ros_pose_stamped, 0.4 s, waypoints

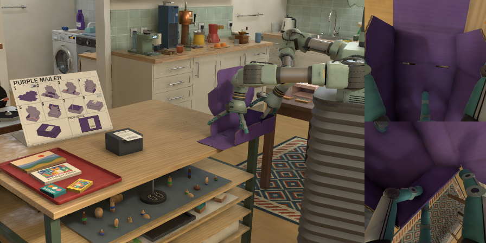R 464 -146 952, 48 -15 -87, 11 -97 23, 60, tips 0 -14 142, 71 41 146, -15 9 146. L 546 65 922, 5 21 -98, 95 29 11, 142, tips 0 113 125, 103 -58 121, -66 -38 145. Base. Camera -52 1967 1587, 39 -87 -30, -91 -42 3
right_pose: {position: {x: 0.4641, y: -0.1463, z: 0.9516}, orientation: {x: 0.962, y: 0.083, z: 0.239, w: 0.101}}
right_gripper: {position: 0.0602}
right_thumb: {thumb_x: 0.0000, thumb_y: -0.0144, thumb_z: 0.1420}
right_index: {index_x: 0.0712, index_y: 0.0414, index_z: 0.1464}
right_middle: {middle_x: -0.0151, middle_y: 0.0088, middle_z: 0.1457}
left_pose: {position: {x: 0.5456, y: 0.0645, z: 0.9220}, orientation: {x: -0.589, y: -0.801, z: -0.099, w: 0.041}}
left_gripper: {position: 0.1421}
left_thumb: {thumb_x: 0.0000, thumb_y: 0.1131, thumb_z: 0.1252}
left_index: {index_x: 0.1031, index_y: -0.0575, index_z: 0.1214}
left_middle: {middle_x: -0.0663, middle_y: -0.0381, middle_z: 0.1445}
base: {forward: 0.0000, left: 0.0000, turn_left: 0.000}

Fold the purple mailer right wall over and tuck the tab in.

right_pose: {position: {x: 0.4619, y: -0.1466, z: 0.9523}, orientation: {x: 0.962, y: 0.082, z: 0.239, w: 0.100}}
right_gripper: {position: 0.0454}
right_thumb: {thumb_x: 0.0000, thumb_y: -0.0121, thumb_z: 0.1410}
right_index: {index_x: 0.0711, index_y: 0.0412, index_z: 0.1465}
right_middle: {middle_x: -0.0130, middle_y: 0.0042, middle_z: 0.1437}
left_pose: {position: {x: 0.5460, y: 0.0650, z: 0.9215}, orientation: {x: -0.589, y: -0.801, z: -0.097, w: 0.042}}
left_thumb: {thumb_x: 0.0000, thumb_y: 0.1120, thumb_z: 0.1263}
left_index: {index_x: 0.1022, index_y: -0.0571, index_z: 0.1227}
left_middle: {middle_x: -0.0657, middle_y: -0.0380, middle_z: 0.1447}
base: {forward: -0.0001, left: 0.0000, turn_left: 0.000}
